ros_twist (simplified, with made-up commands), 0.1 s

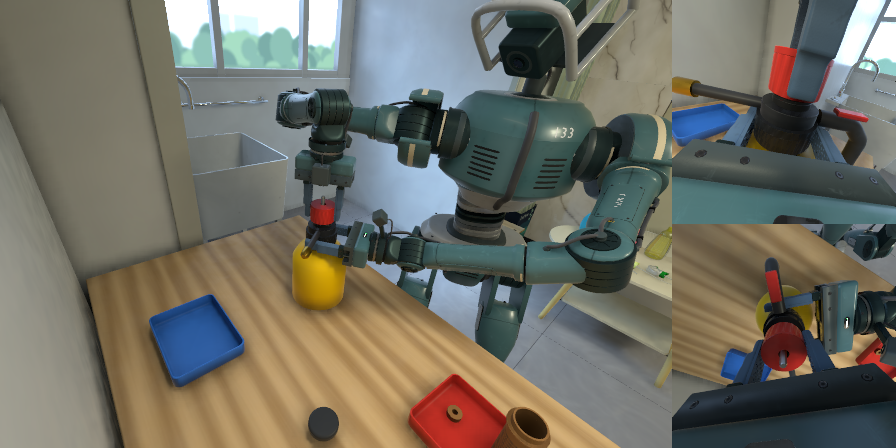R 300 -358 226, 0 0 -100, -13 99 0, 51. L 301 -370 166, 9 -100 0, -100 -9 0, 67. Base. Camera 851 -161 534, -83 -25 -50, -33 94 7

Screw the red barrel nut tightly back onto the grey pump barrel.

right_twist: {linear: {x: 0.002, y: 0.000, z: -0.012}, angular: {x: 0.01, y: 0.01, z: -2.05}}
right_gripper: {position: 0.041}
left_twist: {linear: {x: 0.000, y: 0.000, z: 0.000}, angular: {x: 0.00, y: 0.00, z: 0.00}}
left_gripper: {position: 0.058}
cmd_vel: {linear: {x: 0.000, y: 0.000}, angular: {z: 0.00}}
